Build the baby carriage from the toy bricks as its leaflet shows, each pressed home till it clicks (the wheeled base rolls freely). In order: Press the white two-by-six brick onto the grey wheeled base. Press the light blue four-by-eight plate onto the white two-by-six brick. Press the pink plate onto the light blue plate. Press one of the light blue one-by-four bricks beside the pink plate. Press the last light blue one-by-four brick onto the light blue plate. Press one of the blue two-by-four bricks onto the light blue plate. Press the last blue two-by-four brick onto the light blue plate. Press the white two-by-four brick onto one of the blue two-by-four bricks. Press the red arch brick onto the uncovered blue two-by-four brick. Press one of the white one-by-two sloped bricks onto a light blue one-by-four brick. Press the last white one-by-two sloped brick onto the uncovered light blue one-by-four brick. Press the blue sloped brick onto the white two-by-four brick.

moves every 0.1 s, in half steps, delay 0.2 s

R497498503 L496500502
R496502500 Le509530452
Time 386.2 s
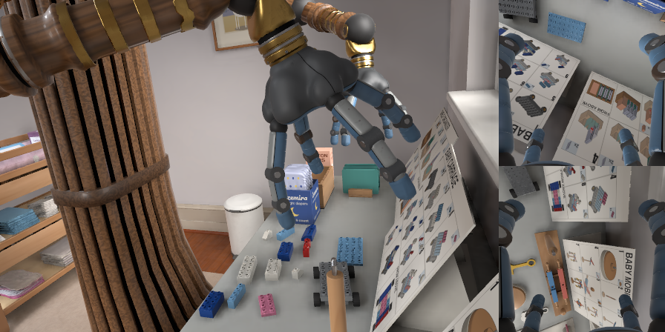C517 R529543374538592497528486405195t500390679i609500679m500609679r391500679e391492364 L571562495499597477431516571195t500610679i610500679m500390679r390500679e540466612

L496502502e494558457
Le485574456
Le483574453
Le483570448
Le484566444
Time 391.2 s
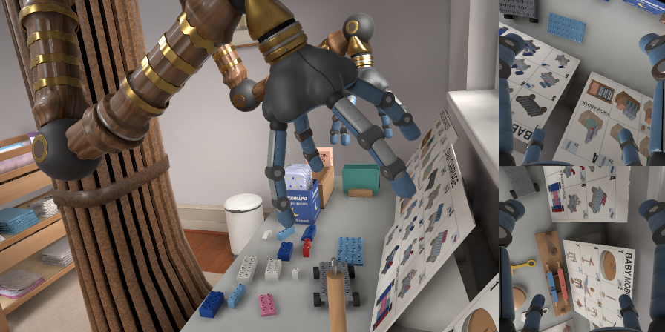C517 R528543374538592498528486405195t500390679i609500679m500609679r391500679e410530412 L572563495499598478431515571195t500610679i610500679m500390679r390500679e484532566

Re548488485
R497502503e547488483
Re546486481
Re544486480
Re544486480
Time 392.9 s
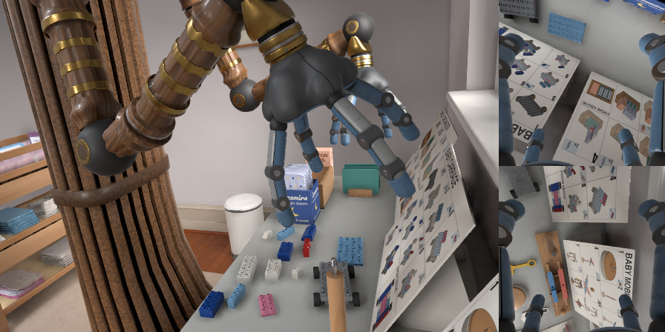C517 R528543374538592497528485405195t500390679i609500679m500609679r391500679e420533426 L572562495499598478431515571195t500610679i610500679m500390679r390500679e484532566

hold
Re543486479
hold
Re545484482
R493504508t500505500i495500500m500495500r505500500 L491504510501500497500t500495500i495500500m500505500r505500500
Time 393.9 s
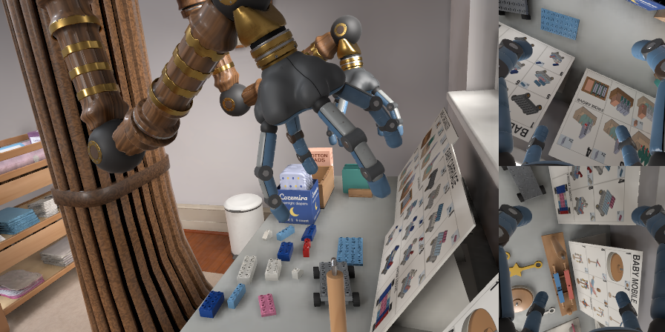C517 R523547382536593495525485404174t500403679i596500679m500596679r404500679e417536438 L568563502512597480433523570173t500597679i596500679m500404679r404500679e468536565

R457562565495512509500t500506500i489500500m500489500r511500500 L451516568510498478500t500494500i489500500m500511500r511500500
R457574570494516507500t500507500i489500500m500489500r511500500 L449518577510498487500t500493500i489500500m500511500r511500500
R453582576497518503500t500508500i489500500m500489500r511500500 L445518588509498496500t500492500i489500500m500511500r511500500
R450588579502518499500t500508500i489500500m500489500r511500500 L446516585508498499500t500492500i489500500m500512500r511500500
R447590578505518498500t500509500i489500500m500489500r511500500 L454514573506498499500t500491500i488500500m500512500r512500500
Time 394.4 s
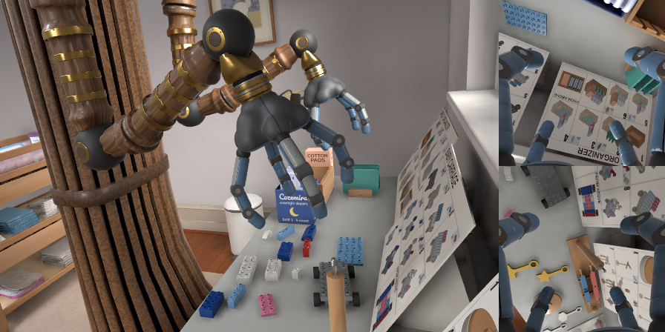C517 R511564400530595488513483402146t500414679i579500679m500579679r421500679e399538459 L555565523529595488435529571145t500586679i578500679m500421679r421500679e433537553

R448588574510518498500t500509500i489500500m500489500r511500500 L465510553504500498500t500491500i488500500m500512500r512500500
R452584570513516499500t500509500i488500500m500488500r512500500e476498504 L474508536504500498500t500491500i488500500m500511500r512500500
R454582569519516503500t500509500i488500500m500488500r512500500e485502476 L485506520t500491500i495500500m500505500r505500500
R451584572530514508500t500510500i488500500m500488500r512500500e507506466 Lt500489500i496500500m500504500r504500500
R448584574542512516500t500512500i487500500m500487500r513500500e537512466 L496504502t500488500
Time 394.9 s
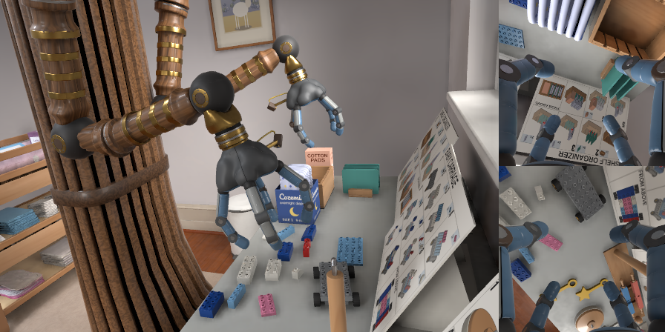C517 R498587420528596492496493400113t500428679i561500679m500561679r439500679e378535473 L547567536530595492436527572114t500571679i562500679m500438679r438500679e421534549

R448580574553510525500t500512500i487500500m500487500r513500500 Lt500494499i487500498m500513498r513500498
R449568571551506525500t500513500i487500500m500487500r513500500 Lt500499500i499500500m500501500r501500500
R453552567538504522500t500513500i487500500m500487500r513500500 Lt500498500i502500500
R460534557524504515500t500513499i493500499m500493499r506500499 Lt500498500
R469518544514502507500t500513499i493500499m500494499r507500499 Lm500498500r498500500
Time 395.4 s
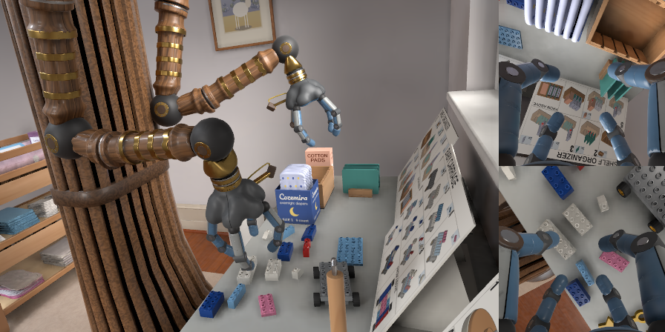C517 R484606441510595529484531406074t500449679i542500679m500542679r458500679e379535473 L547567536530595492435526572100t500562679i558500679m500442679r442500679e421535549

R479508527t500513500m500496500
Rt500505498i488500496m500488496r512500496e538512463
R497504503t500501500i499500500m500499500r501500500
Rt500501500i499500500m500499500r501500500
Rt500511496i489500495m500488495r511500495
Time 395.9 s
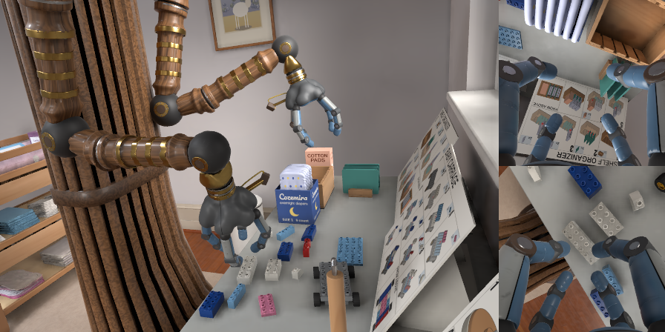C517 R480608447507593535482536408049t500463678i531500677m500531677r469500677e376534473 L547567537530595492435526572100t500560679i560500679m500440679r440500679e421534549

Rt500500501i502500501m500502501r498500501
Rt500500501i500500501m500499500r501500500
R495504502t500497502i508500503m500508503r492500503
Rr495500502
hold
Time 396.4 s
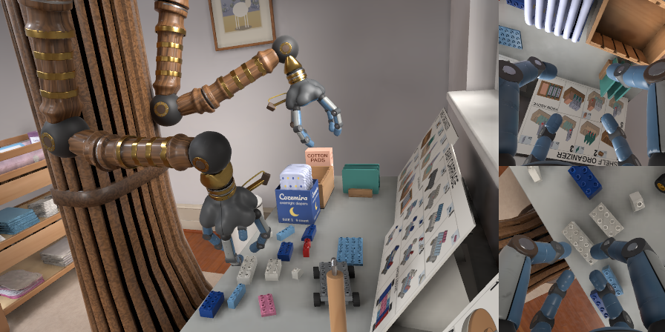C517 R480608447507593535482536408045t500466678i531500678m500531677r469500677e376534474 L547567537530595492435526572100t500560679i560500679m500440679r440500679e421534549

R496504502
hold
Rt500484500i498500500m500493500r502500500
Ri498500501m500493501
Rt500482501m500484493
Rt500482500m500484492r501500500
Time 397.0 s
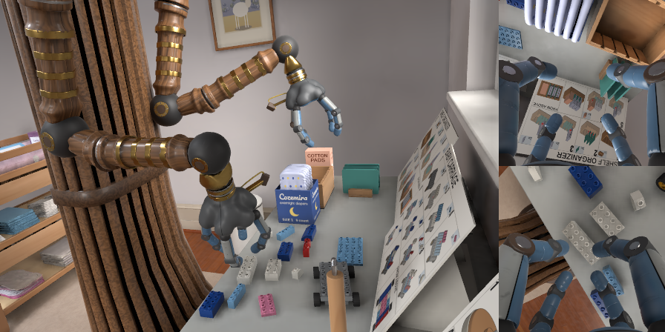C517 R479609447507593535482536408057t500453679i533500679m500530679r467500679e376534474 L547567537530595492435526572100t500560679i560500679m500440679r440500679e421534549

Ri499500500m500485492
Rm500486491
Rt500498500m500486490
Rm500486490
Rm500487489
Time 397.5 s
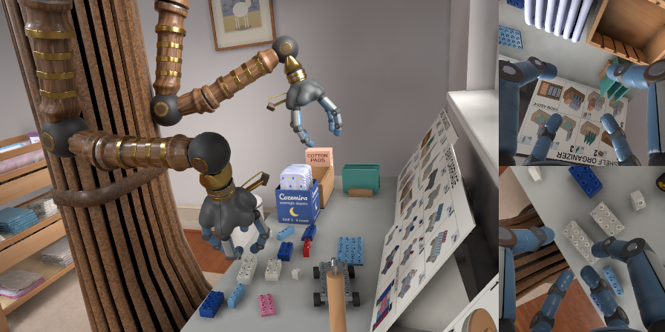C517 R479609447507593535482536408051t500435679i532500679m500506665r467500679e376534474 L547567537530595492435526572100t500560679i560500679m500440679r440500679e421534549

Rm500488489
Rm500489488
Rm500489488
Rm500490487
Rm500491487
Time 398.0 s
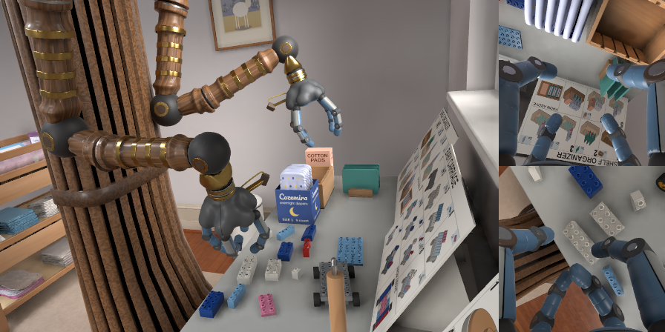C517 R479609447507593535482536408032t500435679i532500679m500487648r467500679e376534474 L547567537530595492435526572100t500560679i560500679m500440679r440500679e421534549

Rm500492486
R497504503m500492486
R499514507m500494487
R500526511m500497490
R502536514m500499493
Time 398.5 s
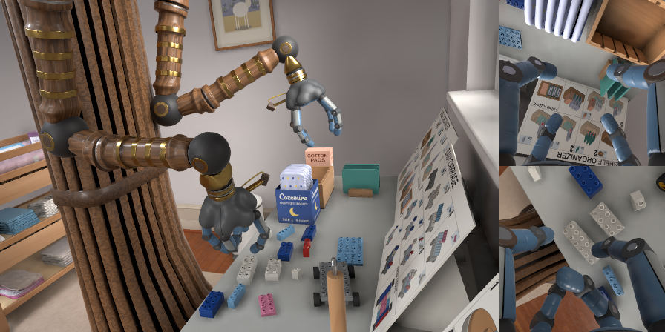C517 R479610448507593535482536408019t500435679i532500679m500474627r467500679e376534474 L547567537530595492435526572100t500560679i560500679m500440679r440500679e421534549

R501544517500500500500m500500494
R500548520m500500494
R502548519500500500500m500501494
R501542517
R499534513
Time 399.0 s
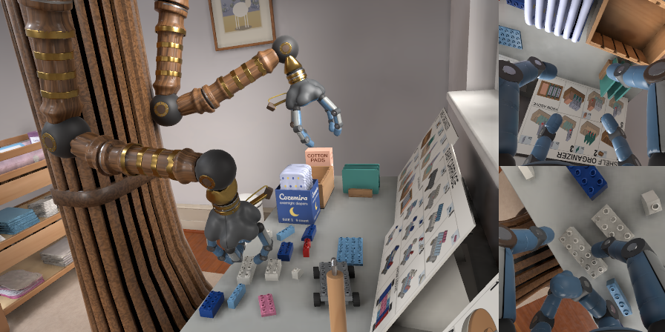C517 R480621452506593535482536408019t500435679i532500679m500474616r467500679e377534473 L547567537530595492435526572100t500560679i560500679m500440679r440500679e421534549

R500522509m500500499
R499512507
hold
Ri501500500
Ri502500500
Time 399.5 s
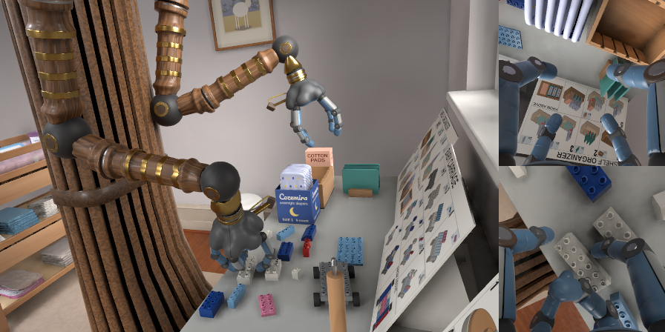C517 R481626454507593535482536408019t500435679i532500679m500474613r467500679e377534473 L547567537530595492435526572100t500560679i560500679m500440679r440500679e421534549

hold
Rr507500501
Ri493500500
Rr507500500
Rr507500500
Rr507500500
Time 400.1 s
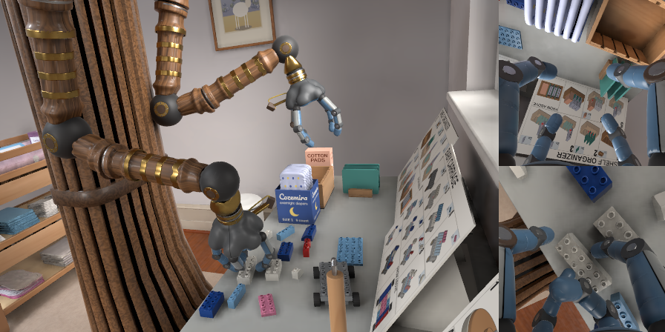C517 R481626454507593535482536408019t500435679i528500679m500474613r474500680e377534473 L547567537530595492435526572100t500560679i560500679m500440679r440500679e421534549

Rr507500500
Ri497501500r508500499
Rr508500499
Rr508501499
Rr511501497
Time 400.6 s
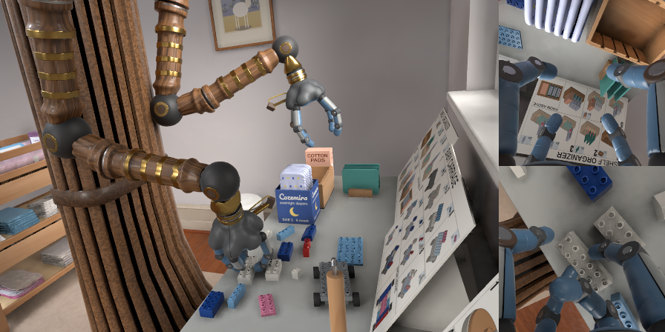C517 R481626454507593535482536408019t500435679i527500680m500474613r479500682e377534473 L547567537530595492435526572100t500560679i560500679m500440679r440500679e421534549

Rr515501493
hold
hold
R500490504
R503472507497502497500
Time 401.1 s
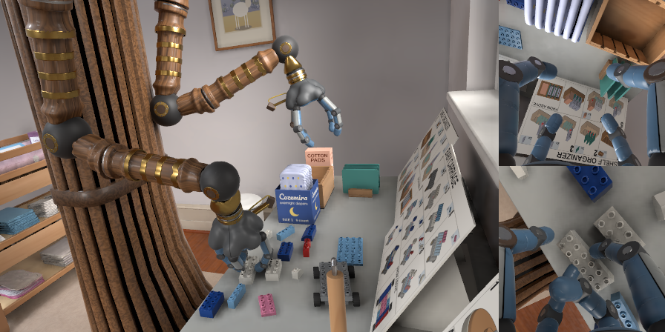C517 R481625454507593535482536408019t500435679i529500681m500474613r483500681e377534473 L547567537530595492435526572100t500560679i560500679m500440679r440500679e421534549

R516458506490502493500
R532452503484502489500
R548454490478502486500
R561462475476502485500
R573472463478502486500
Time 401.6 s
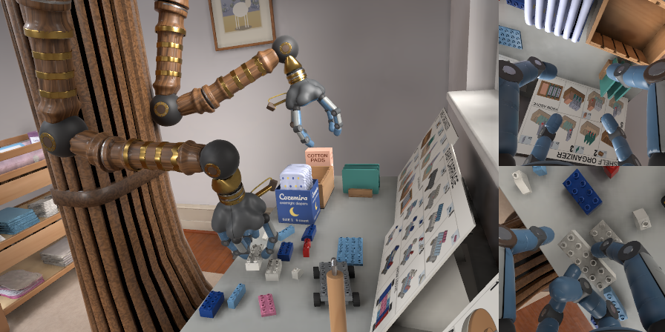C517 R488614453514596524483526405019t500435679i531501682m500474613r485501680e375534474 L547567537530595492435526572100t500560679i560500679m500440679r440500679e421534549

R579480456484500488500
R580486449
R580492449501498502500
R578496450510496507500
R575498451517496510500
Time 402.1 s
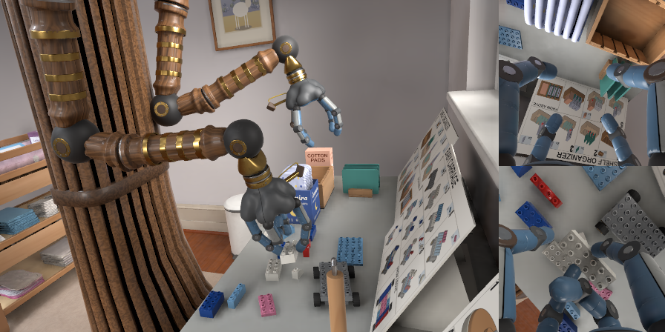C517 R510609440520597513484516403019t500435679i532501682m500474613r485501680e390537464 L547567537530595492435526572100t500560679i560500679m500440679r440500679e421534549

R566504455524496514500
R557506461524494514500
R542506470518496512500
R528508479515498509500
R516508491509498505500
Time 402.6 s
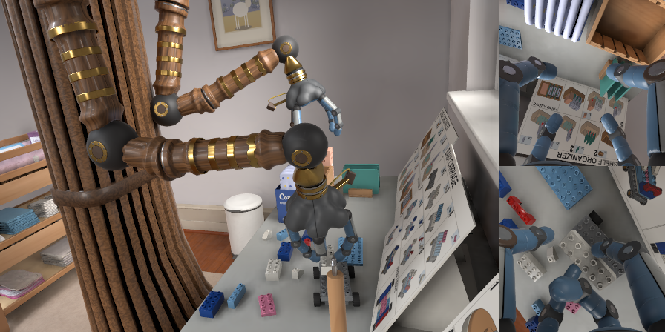C517 R528609429508595531485532406019t500435679i532501682m500474613r485501680e417537445 L547567536530595492435526572100t500560679i560500679m500440679r440500679e421534549

R507506497
R501504502502500499500
hold
hold
hold
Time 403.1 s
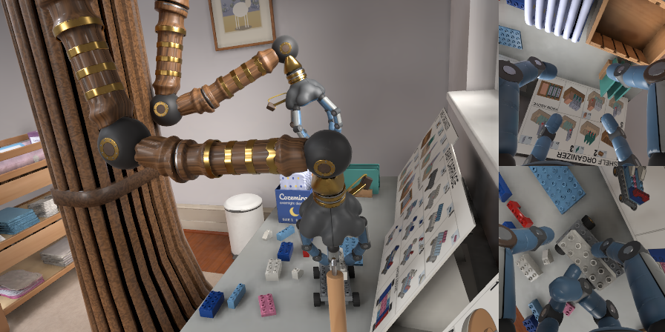C517 R530610428506593536485536408019t500435679i532501682m500474613r485501680e422536442 L547567537530595492435526572100t500560679i560500679m500440679r440500679e420534549

R490508502499502494500
R484512503500504489500
R484518503
R490522502
R495524502
R496520502
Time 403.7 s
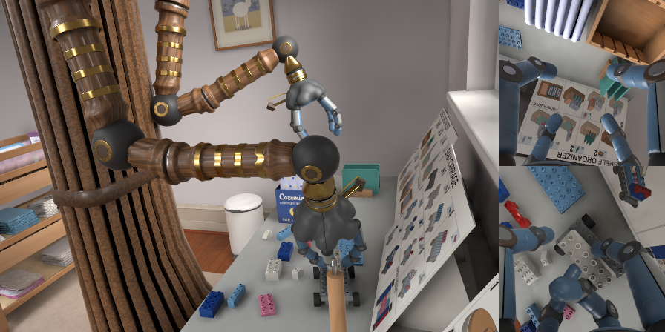C517 R528613428511593535485537408019t500435679i532501682m500474613r485501680e418537444 L547567537530595492435526572100t500560679i560500679m500440679r440500679e421534549

R496514502
R496510502
R498508501
R498508501
hold
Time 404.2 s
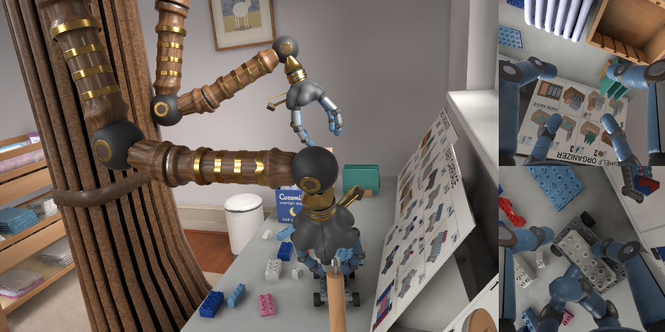C517 R528617428511593535485537408019t500435679i532500682m500474613r485500680e418537444 L547567537530595492435526572100t500560679i560500679m500440679r440500679e421534549

R497506503
hold
hold
hold
Ri509500501r493500501
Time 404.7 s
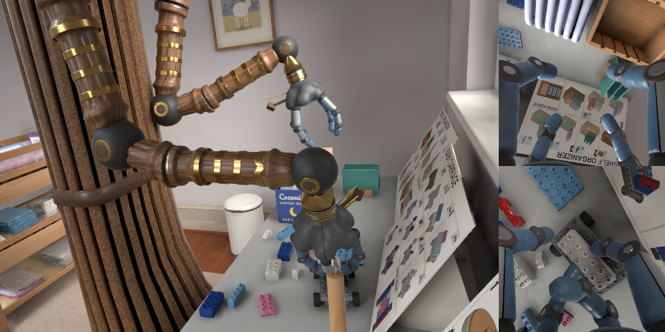C517 R528617428511593535485537408019t500435679i532500682m500474613r485500680e418537444 L547567537530595492435526572100t500560679i560500679m500440679r440500679e421534549

Ri507500499
Ri507500499r493500501
Ri506500499r493500500
Ri504500499r493500500
Ri502500499r493500500
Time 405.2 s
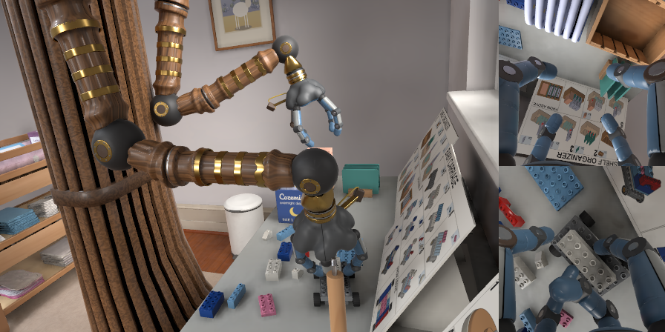C517 R528617428511593535485537408019t500435679i539500681m500474613r479500681e418537444 L547567537530595492435526572100t500560679i560500679m500440679r440500679e421534549

Ri501500499r493500500
Ri501500499r493500499
Rr493500499
Rr493500499
Rr492500499
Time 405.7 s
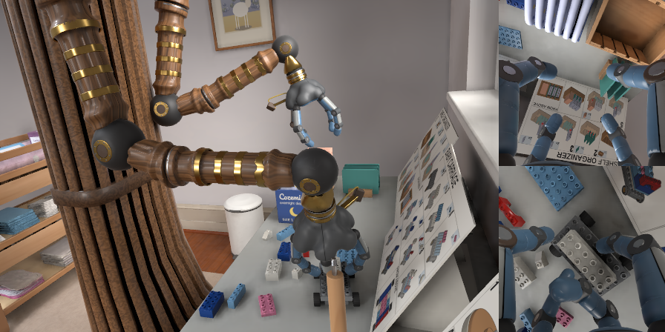C517 R528617428511593535485537408019t500435679i542500680m500474613r468500680e418537444 L547567537530595492435526572100t500560679i560500679m500440679r440500679e421534549

Rr492500500
R498500501
R497492499
R496480495
R494466492
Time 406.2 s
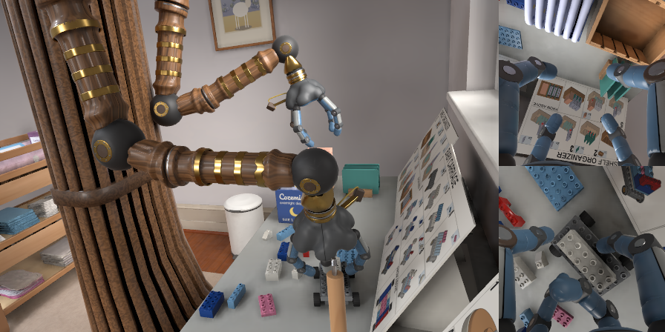C517 R528617428511593535485537408019t500435679i542500679m500474613r458500679e418537444 L547567537530595492435526572100t500560679i560500679m500440679r440500679e421534549

R493456490
R493458490
R494468492
R497484497
R500496500
